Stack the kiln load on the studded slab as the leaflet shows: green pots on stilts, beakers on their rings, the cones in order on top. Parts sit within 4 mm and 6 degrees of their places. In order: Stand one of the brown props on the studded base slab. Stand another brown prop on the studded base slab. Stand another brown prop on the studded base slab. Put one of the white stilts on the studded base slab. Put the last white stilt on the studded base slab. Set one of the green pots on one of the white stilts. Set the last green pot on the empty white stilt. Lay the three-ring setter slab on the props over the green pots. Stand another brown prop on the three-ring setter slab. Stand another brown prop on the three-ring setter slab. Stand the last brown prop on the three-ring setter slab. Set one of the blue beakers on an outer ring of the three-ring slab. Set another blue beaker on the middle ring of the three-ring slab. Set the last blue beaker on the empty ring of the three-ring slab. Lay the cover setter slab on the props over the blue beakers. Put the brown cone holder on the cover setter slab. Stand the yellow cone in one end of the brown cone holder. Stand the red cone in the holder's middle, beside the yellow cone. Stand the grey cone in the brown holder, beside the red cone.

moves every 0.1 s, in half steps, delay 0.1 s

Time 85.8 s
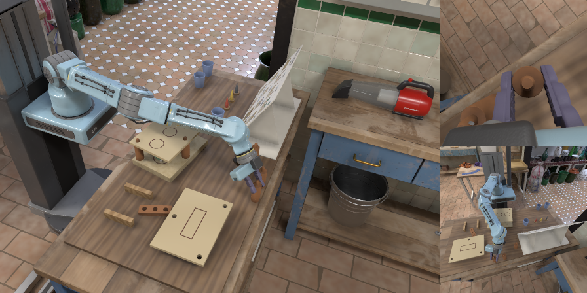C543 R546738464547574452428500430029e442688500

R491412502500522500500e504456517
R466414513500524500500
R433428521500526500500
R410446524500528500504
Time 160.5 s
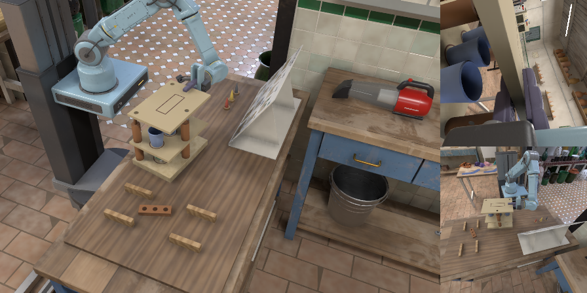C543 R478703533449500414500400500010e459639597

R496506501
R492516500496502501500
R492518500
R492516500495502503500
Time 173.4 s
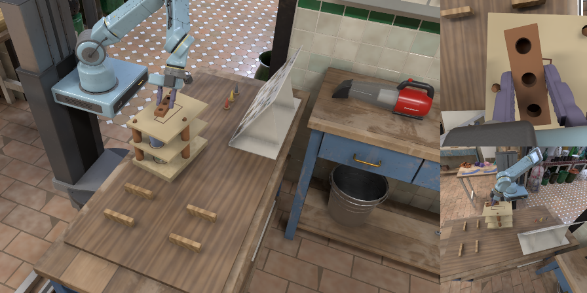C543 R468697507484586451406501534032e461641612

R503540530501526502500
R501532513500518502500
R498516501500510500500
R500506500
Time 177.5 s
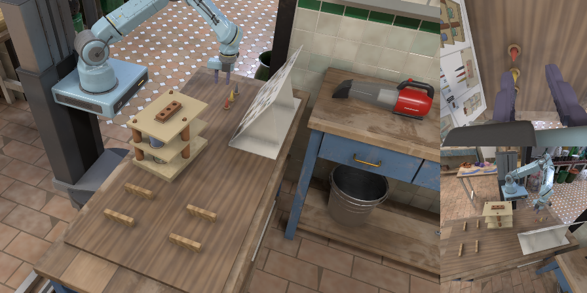C543 R518727589499600491401500514034e460653645

R543558570513488499500
R528552546511490498500e518534504
R515540524508494500500
R504522509504496499500
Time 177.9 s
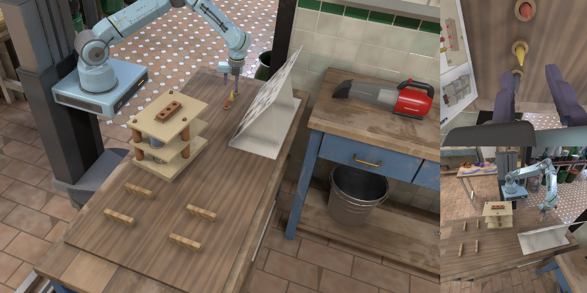C543 R526738602500600499400500506034e463660646

hold
R500498500
hold
R500504500
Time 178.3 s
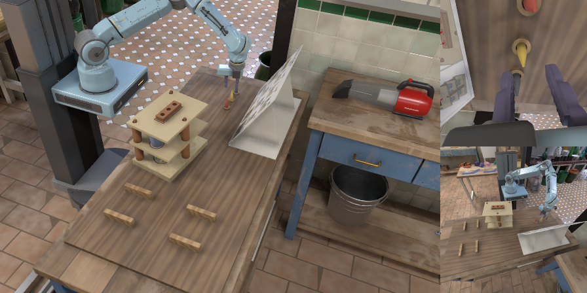C543 R526740603501600500400501505034e463660646

R498520500
R496540499
R496554499
R496558499498500500489
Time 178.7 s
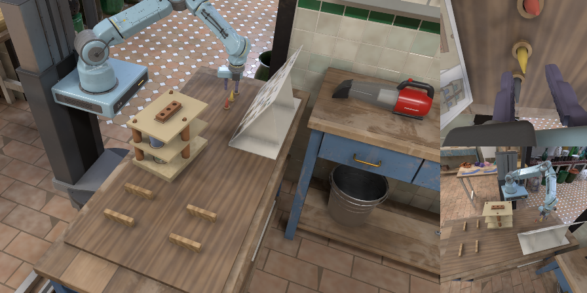C543 R526746602501600500400501505034e465664646

R496548499
R496532501
R496514501
hold
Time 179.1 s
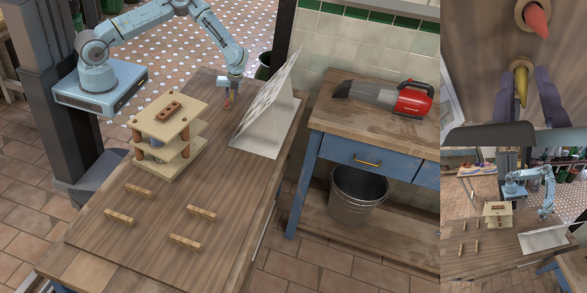C543 R525755602501600499400501505023e466668647

hold
R500498500500502500487
hold
R500500500
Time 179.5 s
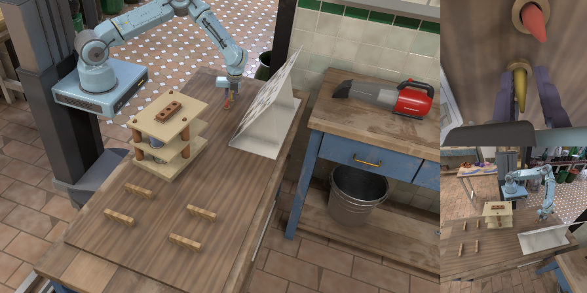C543 R525755602501600499400501506016e466668647

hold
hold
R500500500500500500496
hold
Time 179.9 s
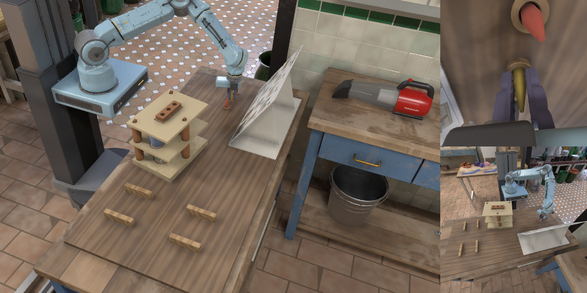C543 R525755603501600499400501506013e466668647

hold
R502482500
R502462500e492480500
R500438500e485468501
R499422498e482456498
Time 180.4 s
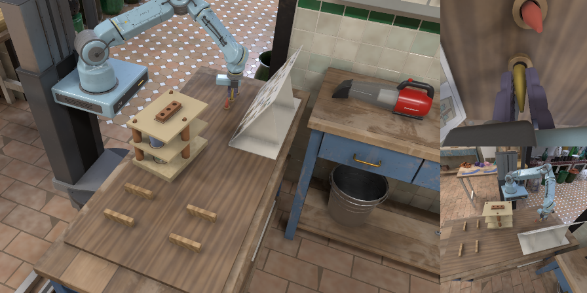C543 R525749603501600499400501506013e464664647

R490408489e478444491
R480406479e473436485
R464416461e472436481
R450430443e472440477
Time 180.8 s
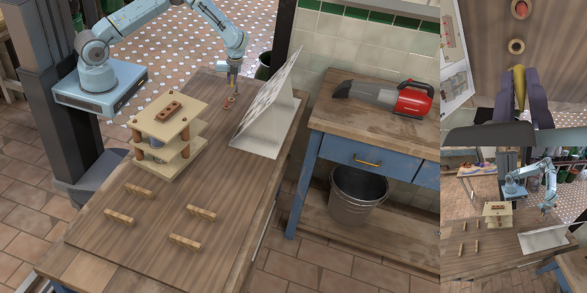C543 R522730599501600499400501505013e458651644

R439444435
R434454429
R431460426
R433464425
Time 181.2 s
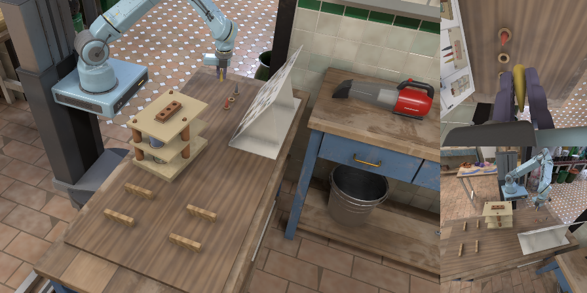C543 R508718585501600500400501505013e452638637

R434466423e481460459
R436466421e483464457
R439468420e483468451
R441466417e484470447
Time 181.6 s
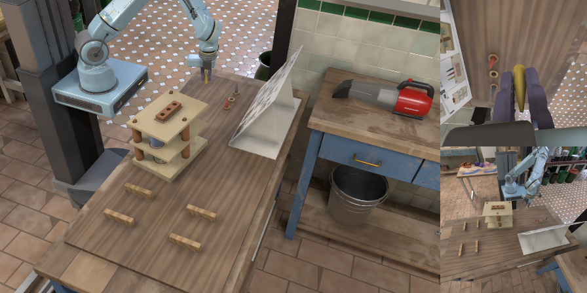C543 R494711568501600500400501505013e447629628

R444466415e486474443
R448466414e489476442
R449466410e490482438
R453468411e492486437
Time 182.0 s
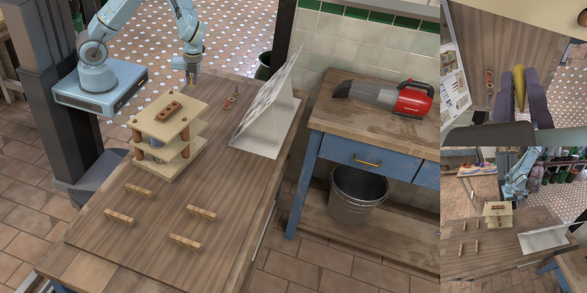C543 R481703549501600500400501505013e444624615

R455468410e495490433
R458468408500500502500e497496432
R459472404e498502428
R461478405e501506426
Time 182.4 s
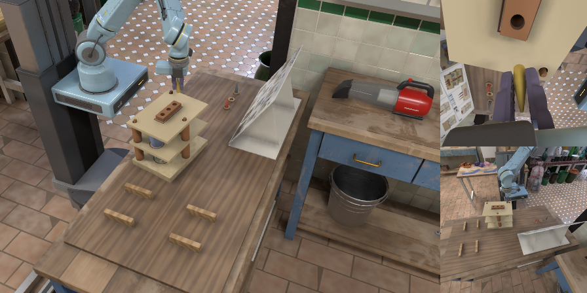C543 R472696529501600500400501505013e443623600

R462490409e503510427
R464504416500500500500e506516432
R476520443
R488528473
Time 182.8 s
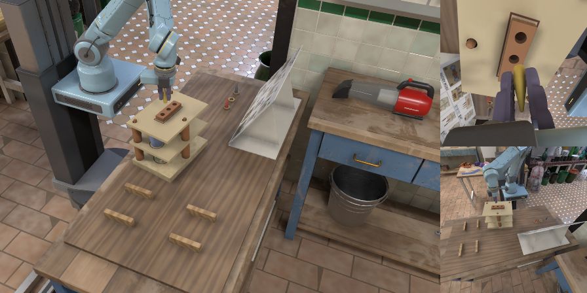C543 R463695510501600500400501505013e444626586

R496520491
hold
hold
hold
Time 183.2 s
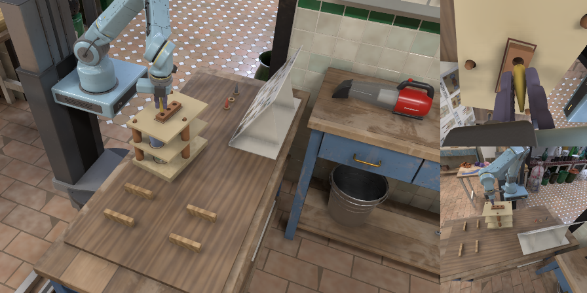C543 R463699508501600499400501505013e445627584

R501510502496500499500
R503520503494500499500
R503522503
R502520500498500500500
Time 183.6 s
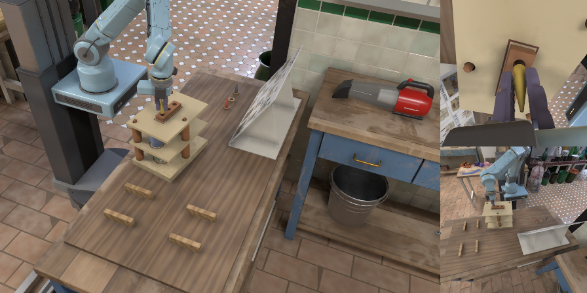C543 R463702508501600497400501505013e446628586

R500520500
R500518500
hold
R500502500
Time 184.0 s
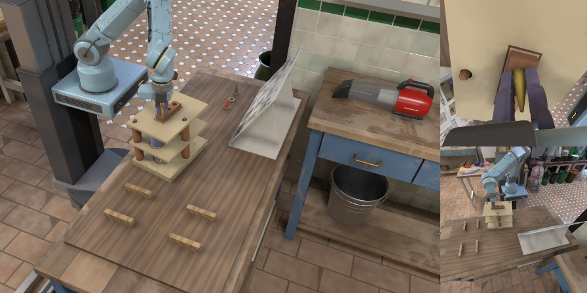C543 R463705508502600496400502505013e447629585

hold
hold
R500502500500500500513
hold
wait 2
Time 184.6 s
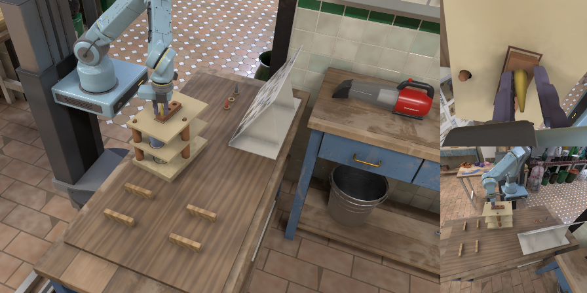C543 R463706508501600496400502505026e447629585

hold
hold
R504486501500500500508
R506470499
R506450499
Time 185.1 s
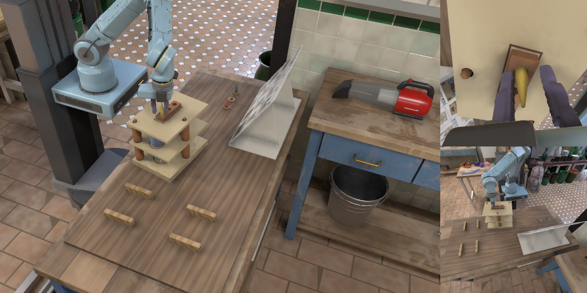C543 R464702508502600496400502505034e447628586

R505438503
R518452527e492486527
R536478549
R552506569
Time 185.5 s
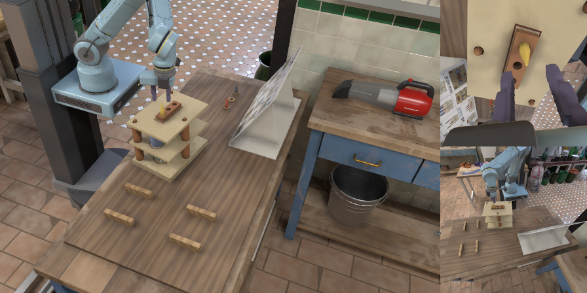C543 R468693513501600496400502505034e445625591

R554522578502500500500
R557530581
R559534582e521516558
R557532583e521518558
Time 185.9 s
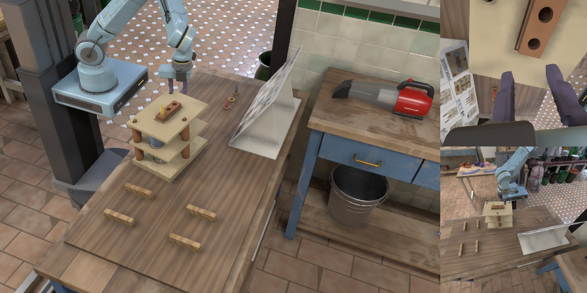C543 R480699531501600497400501505034e448626604

R555532581e518518555
R555532581502500500500e516522553
R557534581e517524551
R557534581e517526549
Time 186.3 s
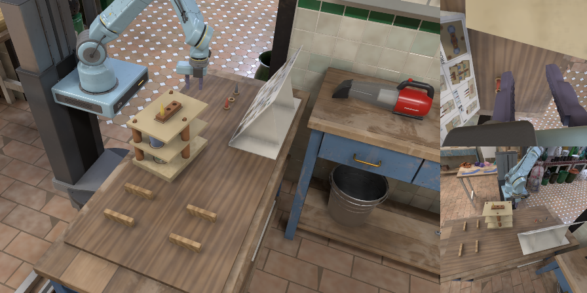C543 R493706549501600498400501505034e452631616

R557536581502500499500e517528549
R555538581
R556540579
R554544576
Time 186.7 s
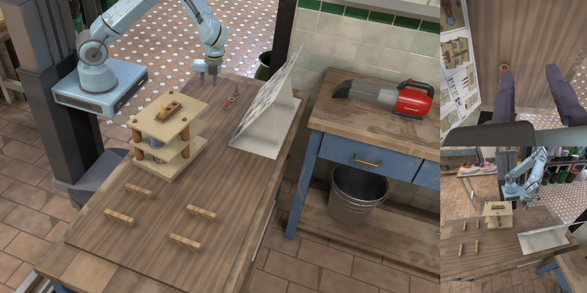C543 R505714566501600499400501505034e456638626

R552548576
R550556575502500500500
R548562569e524552536
R540568557e525556533
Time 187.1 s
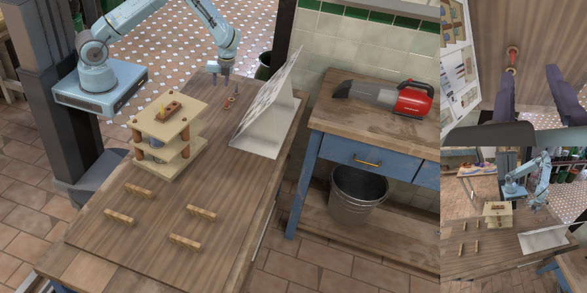C543 R516726582500600499400500506034e461648635

R530572546502500499500e523552524
R518560527e518540512
R508544510e513528507
R501522502
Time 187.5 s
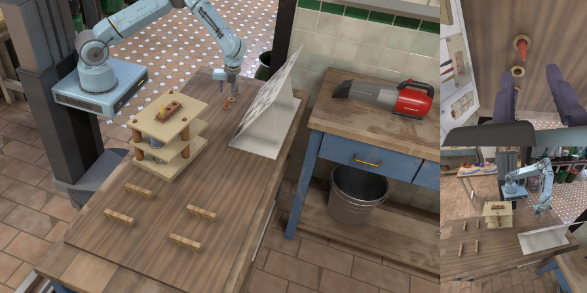C543 R521739589501600500400501506034e465657639

hold
hold
hold
R496520499
R492542498498498500500
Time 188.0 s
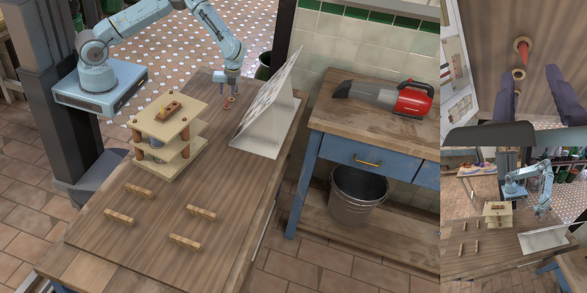C543 R521740589501600500400501506034e465658639

R492558498
R496560499500500500489
R496548499500500500500
R496532501
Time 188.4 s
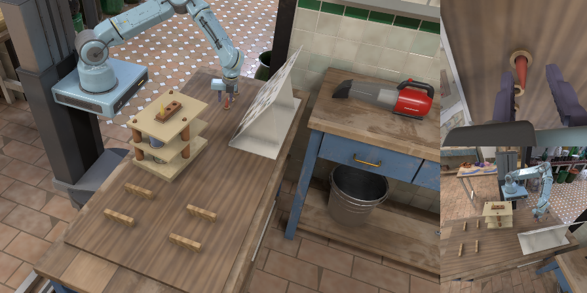C543 R520752589501600500400501505030e468664639

R496514501
hold
hold
R500500500500500500487
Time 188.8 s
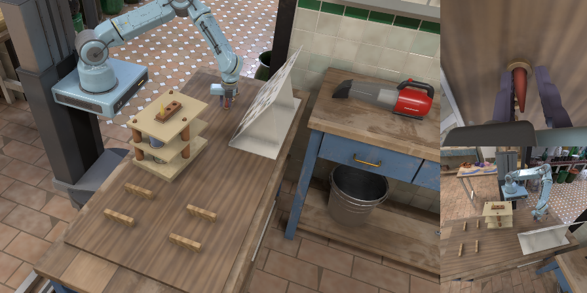C543 R519755589501600500400501505023e468665639

hold
hold
hold
hold
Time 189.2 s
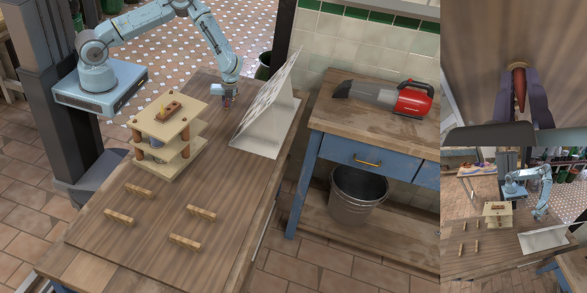C543 R519755589501600500400501505013e468665639

hold
R500482500500500500496
R500460500
R500438500e483466504
R500424498e479460501
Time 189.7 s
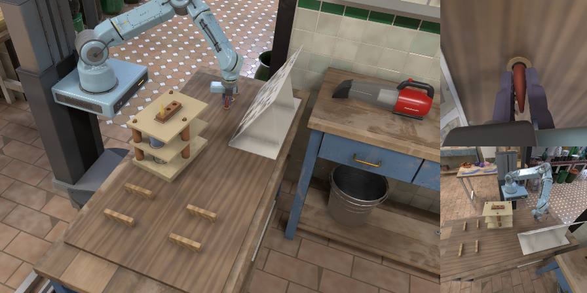C543 R519749589501600500400501505013e466661639

R494412490e475448494
R483406476e473440485
R470416454
R459428439
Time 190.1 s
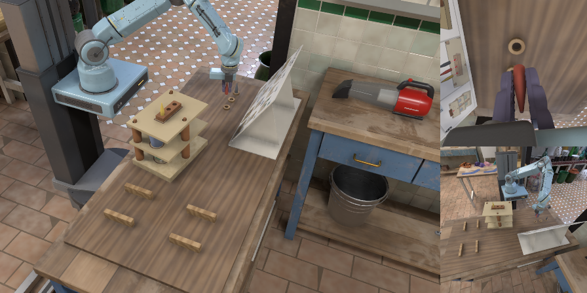C543 R517730585501600500400501505013e460648636

R451438429
R447444426
R448450424
R446452422e481464457
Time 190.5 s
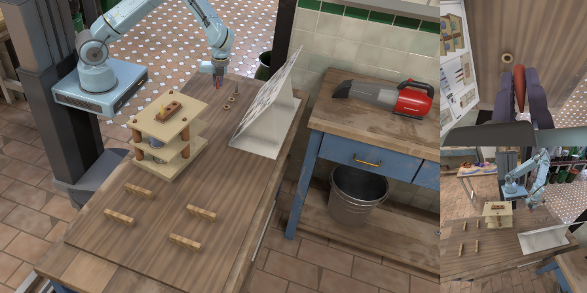C543 R506717569501600500400501505013e455637627

R444454421e481468457
R444458421e482470453
R443458419
R445460419
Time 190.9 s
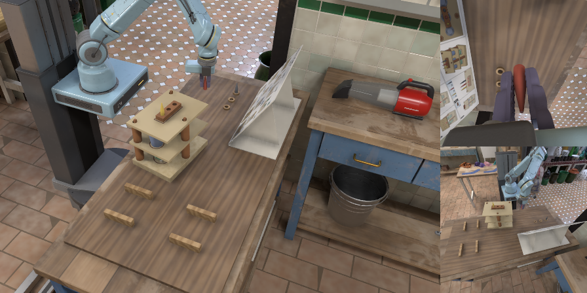C543 R493707552501600500400501505013e451630616

R443462419
R441462418
R443466419
R443470417e488492444
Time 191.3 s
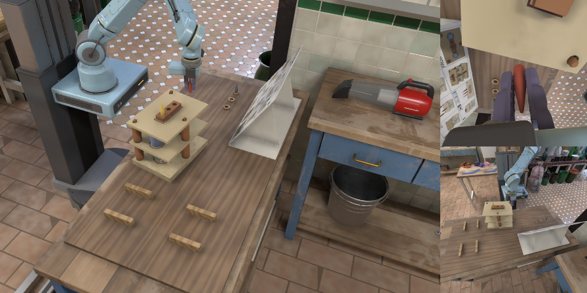C543 R481699534502600500400502504013e446625603

R445480419
R447492426
R461510446
R480522471
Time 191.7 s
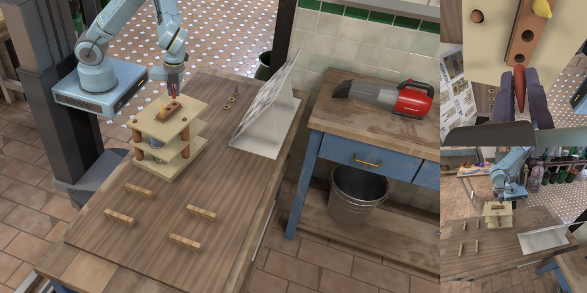C543 R469696518502600500400502504013e445625592

R492518490
hold
R500500500
hold
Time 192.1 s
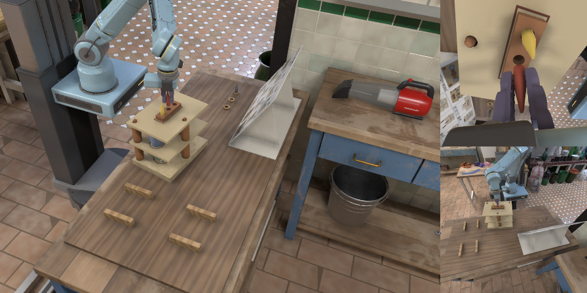C543 R467698515502600499400502504013e445625591

hold
hold
R500512498
R499524496500500498500
R499526498
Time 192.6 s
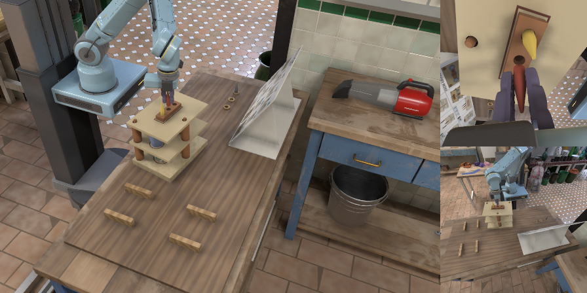C543 R467700515502600500400502504013e446626590

R498520500
R500518500
R500516500
R500510500
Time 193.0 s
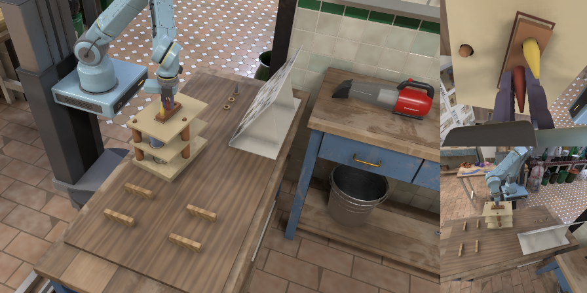C543 R467705515502600500400502505013e447628589

hold
hold
R500502500500500500513
hold
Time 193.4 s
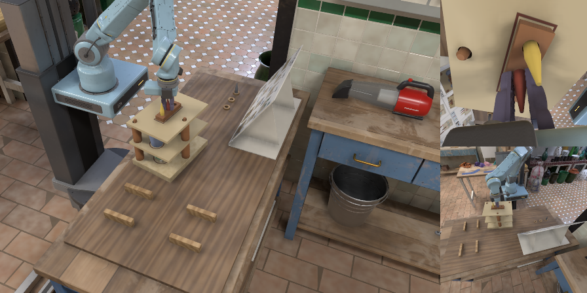C543 R467705515502600500400502505013e447628589

hold
hold
hold
hold
R504486501500500500508
